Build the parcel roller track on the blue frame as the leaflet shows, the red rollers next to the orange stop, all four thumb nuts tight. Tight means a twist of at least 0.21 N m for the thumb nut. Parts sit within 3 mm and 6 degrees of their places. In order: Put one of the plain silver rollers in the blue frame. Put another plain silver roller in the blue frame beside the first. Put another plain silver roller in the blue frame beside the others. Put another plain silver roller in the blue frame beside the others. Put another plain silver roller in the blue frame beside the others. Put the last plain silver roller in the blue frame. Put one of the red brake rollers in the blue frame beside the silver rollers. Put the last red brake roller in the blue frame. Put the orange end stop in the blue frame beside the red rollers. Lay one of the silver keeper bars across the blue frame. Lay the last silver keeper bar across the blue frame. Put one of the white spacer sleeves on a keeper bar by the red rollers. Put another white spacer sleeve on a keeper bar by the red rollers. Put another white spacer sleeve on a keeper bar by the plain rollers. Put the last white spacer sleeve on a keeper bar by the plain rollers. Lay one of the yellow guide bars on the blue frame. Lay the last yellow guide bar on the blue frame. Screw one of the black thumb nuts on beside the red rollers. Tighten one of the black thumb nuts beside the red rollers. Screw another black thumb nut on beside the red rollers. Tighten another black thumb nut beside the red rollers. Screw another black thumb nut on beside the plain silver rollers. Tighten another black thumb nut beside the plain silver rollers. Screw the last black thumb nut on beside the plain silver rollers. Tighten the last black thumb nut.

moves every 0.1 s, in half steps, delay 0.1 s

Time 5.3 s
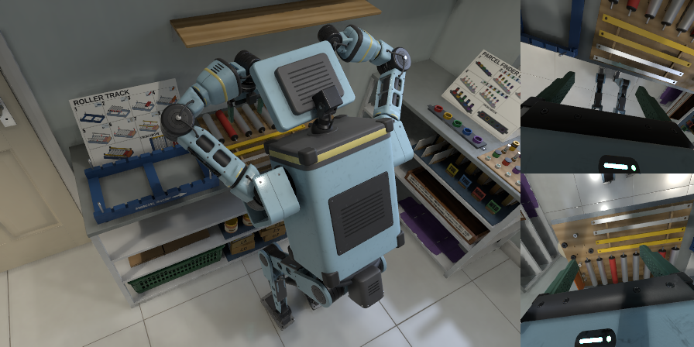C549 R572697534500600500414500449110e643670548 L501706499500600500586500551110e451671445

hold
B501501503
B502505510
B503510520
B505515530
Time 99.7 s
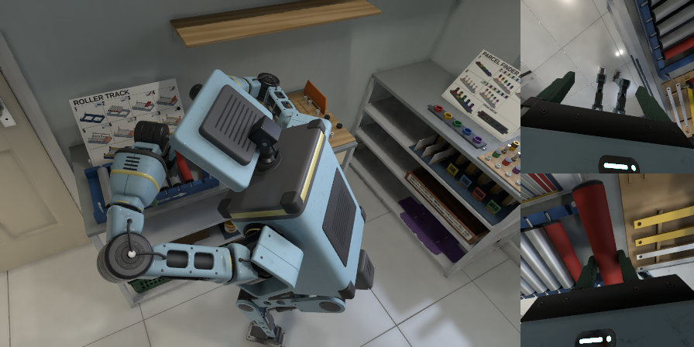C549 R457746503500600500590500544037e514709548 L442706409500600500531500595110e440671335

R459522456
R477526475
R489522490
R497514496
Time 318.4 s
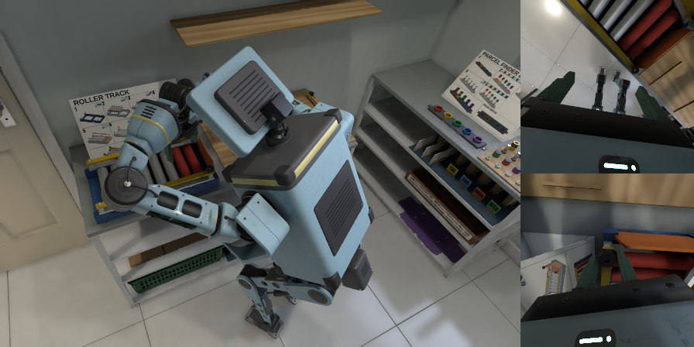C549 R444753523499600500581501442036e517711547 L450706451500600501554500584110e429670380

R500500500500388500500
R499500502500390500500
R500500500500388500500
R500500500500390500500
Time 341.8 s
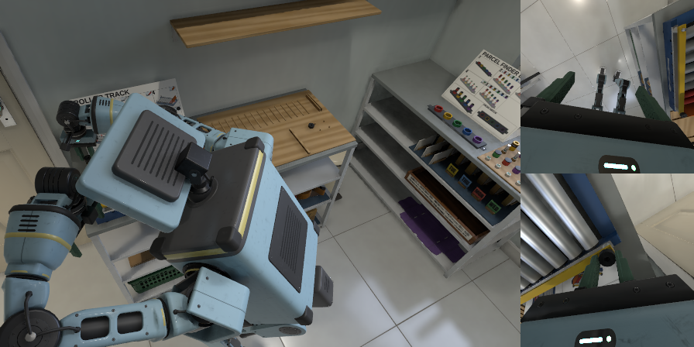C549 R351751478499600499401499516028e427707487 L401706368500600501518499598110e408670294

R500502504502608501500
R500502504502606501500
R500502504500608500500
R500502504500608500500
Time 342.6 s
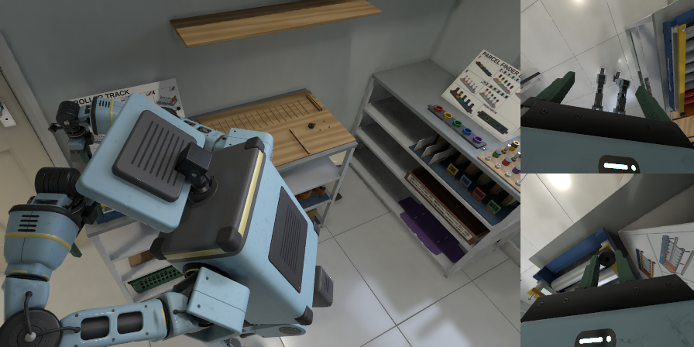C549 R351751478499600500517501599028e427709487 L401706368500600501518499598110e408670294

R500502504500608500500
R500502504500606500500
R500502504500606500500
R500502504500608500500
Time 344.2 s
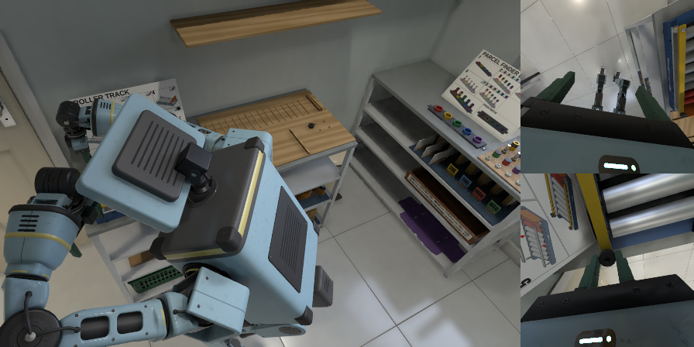C549 R351751478499600500541500409028e427712486 L401706368500600501518500598110e408670294

R500500500
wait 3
R501502503500454500510
R502502505500408500507
R502502505501390498500
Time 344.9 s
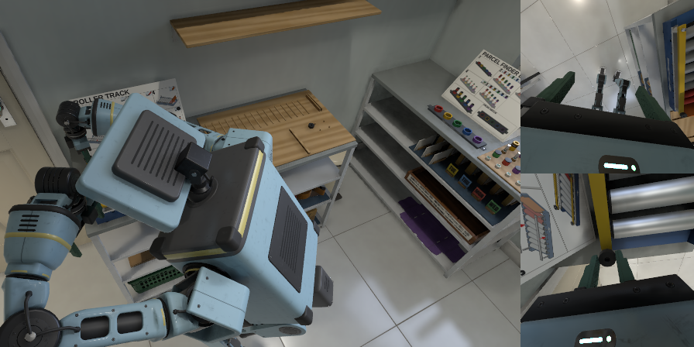C549 R351752478499600499569500427035e427711486 L401706368500600501518499598110e408670294

R499500502500390500500
R498500499500388500500
R500498500500390500500
R500498500500388500500
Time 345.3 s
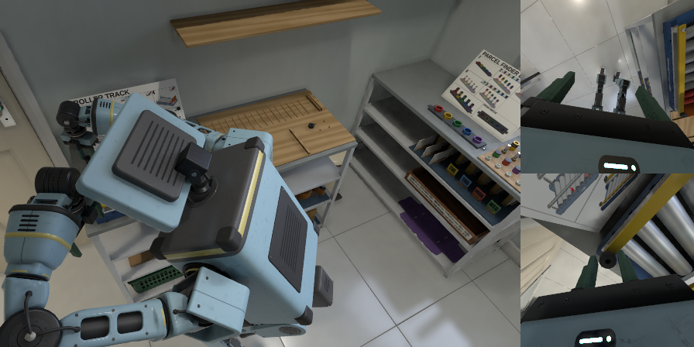C549 R351751478500600500599500511035e427710486 L401706368500600501518500598110e408670294

R500500500500388500500
R500502500500388500500
R500500500500388500500
R500500500500388500500
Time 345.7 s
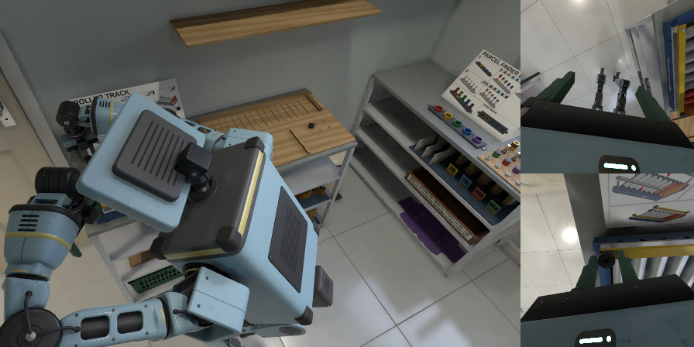C549 R351752478500600500567500574035e427709486 L401706368500600501518500598110e408670294

R500500500500388500500
R500500500500388500500
R500498500499388502500
R500500500500386500500
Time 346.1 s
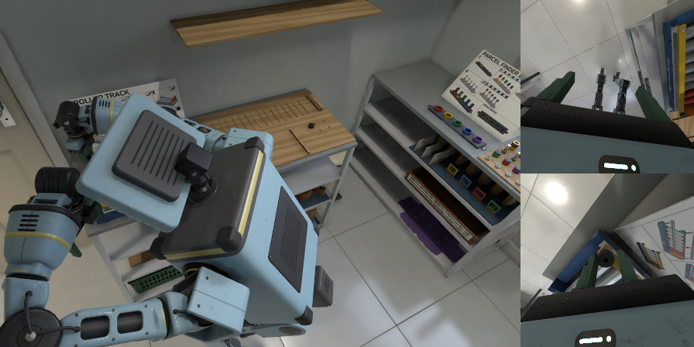C549 R351752478499600500491500600035e427708487 L401706368500600501518499598110e408670294

R500500500500388500500
R500500500500388500500
R500500500500388500500
R500500500500388500500
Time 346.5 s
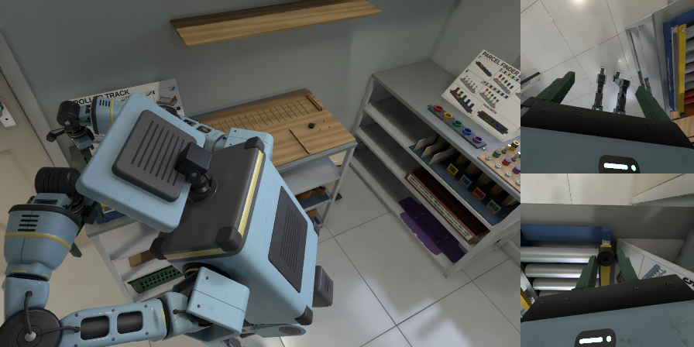C549 R351752478499600500414499552035e428708488 L401706368500600501518500598110e408670294

R500500500500390500500
R500500500500388500500
R500500500500388500500
R500500500500390500500
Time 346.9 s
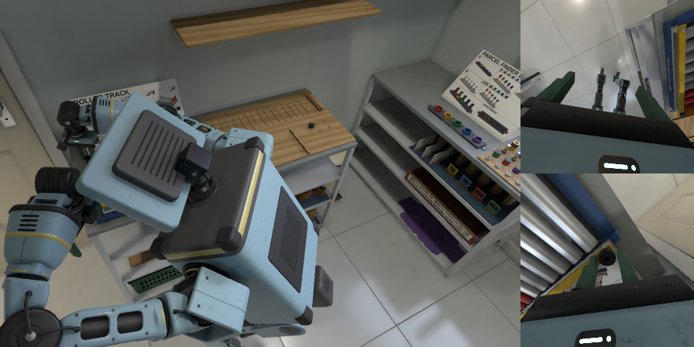C549 R351752478499600500404499473035e428707488 L401706368500600501518500598110e408670294

R500500500500388500500
R500500500500386500500
R499500502500388500500
R500500500500390500500
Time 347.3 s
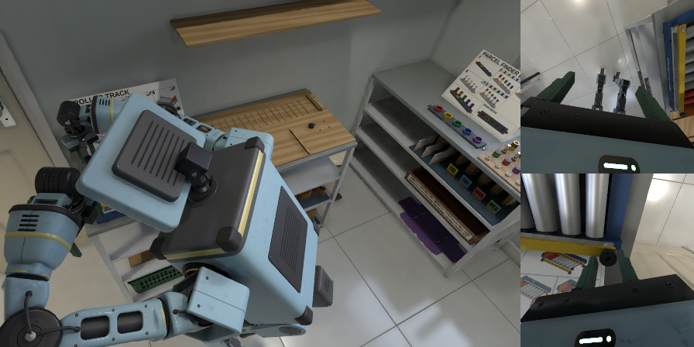C549 R351752479499600499447499415035e428706488 L401706368500600501518500598110e408670294

R500500500501398498500
R500500500501434498500
R500500500500474500500
hold
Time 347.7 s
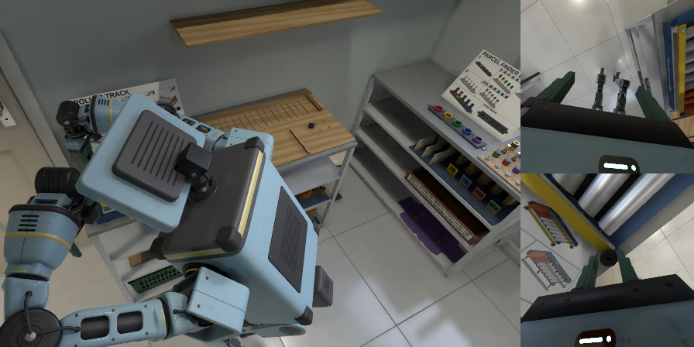C549 R351752478499600499494499400036e428706487 L401706368500600501518500598110e408670294

hold
R500500500500548500490
R500500500500594500500
R500500500500610500500
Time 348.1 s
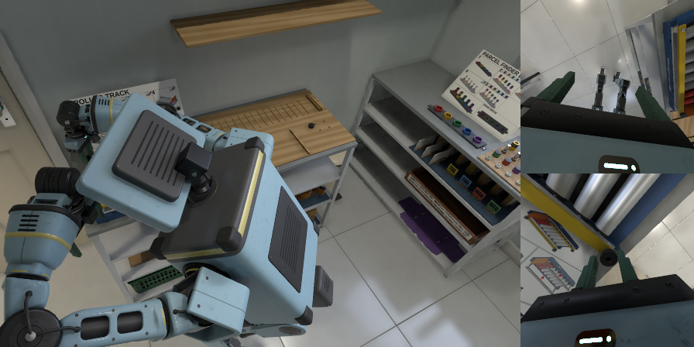C549 R351752478499600499453499412035e428706488 L401706368500600501518500598110e408670294

R500502500500612500500
R500500500500612500500
R503500504501612498500
R501500503500612500500
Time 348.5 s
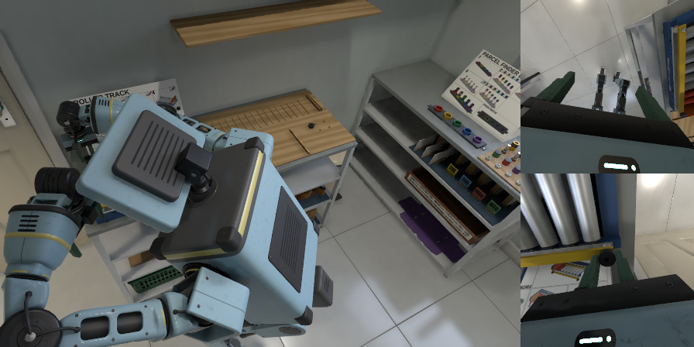C549 R351752478499600499403499475029e428707487 L401706368500600501518499598110e408670294

R501500503500612500500
R501500503500612500500
R501500503500614500500
R501500503500612500500
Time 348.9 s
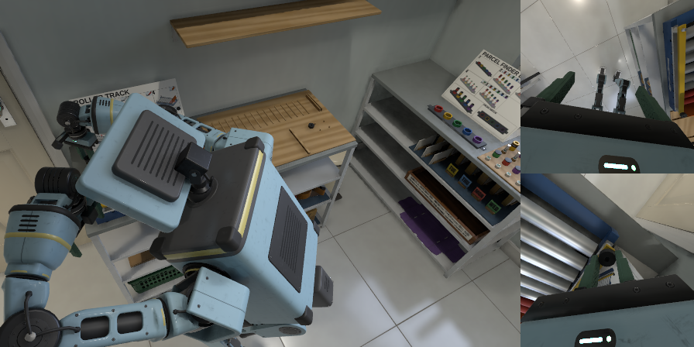C549 R351752478499600499416499555029e428707488 L401706368500600501518499598110e408670294

R500500504500612500500
R498500504501612498500
R498500504501612498500
R498500504502612501500
